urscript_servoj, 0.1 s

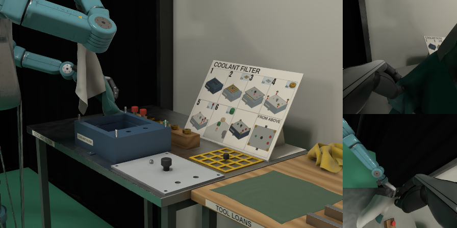R joints 68 23 -48 118 59 -97 30, 424 -34 364, 0 0 -100, 71 71 0, 0, tips 14 44 122, 21 56 125, 5 53 124. L joints 45 24 -65 67 72 -11 25, 569 26 97, 8 -72 -69, -97 9 -20, 0, tips 15 -42 123, 21 -55 125, 4 -53 123. Torso joints 418. Base. Camera -447 -1663 511, 60 76 -24, 79 -62 0
servoj([1.1852, 0.3945, -0.8393, 2.0541, 1.0299, -1.6876, 0.5181]) # right
rq_move(255) # right
set_thumb([0.014, 0.044, 0.122]) # right
set_index([0.021, 0.056, 0.125]) # right
set_middle([0.005, 0.053, 0.124]) # right
servoj([0.7787, 0.4112, -1.1419, 1.1731, 1.2574, -0.1927, 0.4446]) # left
rq_move(255) # left
set_thumb([0.015, -0.042, 0.123]) # left
set_index([0.021, -0.055, 0.125]) # left
set_middle([0.004, -0.053, 0.123]) # left
set_torso([0.418])
set_base([0.000, 0.000, 0.0000])

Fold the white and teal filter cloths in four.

servoj([1.1860, 0.3944, -0.8388, 2.0545, 1.0307, -1.6885, 0.5188]) # right
set_thumb([0.017, 0.054, 0.118]) # right
set_index([0.020, 0.045, 0.121]) # right
set_middle([0.005, 0.051, 0.123]) # right
servoj([0.7788, 0.4109, -1.1424, 1.1723, 1.2579, -0.1922, 0.4442]) # left
set_thumb([0.017, -0.053, 0.118]) # left
set_index([0.020, -0.045, 0.121]) # left
set_middle([0.004, -0.052, 0.123]) # left
set_base([0.000, 0.000, 0.0001])
